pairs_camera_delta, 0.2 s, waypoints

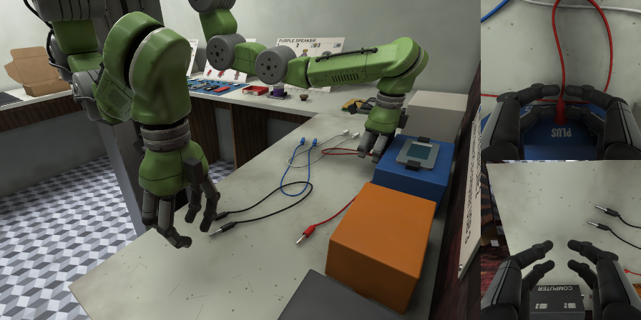R -84 107 409, 7 87 49, 63 -41 66, 21, tips 18 -19 147, 18 19 147, -18 19 147, -18 -19 147. L 357 -5 697, 1 85 53, 67 -39 63, 5, tips 18 12 129, 18 -9 129, -18 -13 129, -18 13 129. Base. Camera 1244, -7 -87 -48

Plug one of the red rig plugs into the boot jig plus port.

R: position x=+0 y=-1 z=+0 grip=-1 thumb thumb_x=+0 thumb_y=+0 thumb_z=+0 index index_x=+0 index_y=+0 index_z=+0 middle middle_x=+0 middle_y=+0 middle_z=+0 ring ring_x=+0 ring_y=+0 ring_z=+0 | L: position x=+0 y=+0 z=+0 rotation rx=+0.0 ry=-0.2 rz=+0.0 grip=+18 thumb thumb_x=+0 thumb_y=+7 thumb_z=+2 index index_x=+0 index_y=-9 index_z=+2 middle middle_x=+0 middle_y=-7 middle_z=+1 ring ring_x=+0 ring_y=+7 ring_z=+2 | base forward=+0 left=+0 turn_left=+0.0
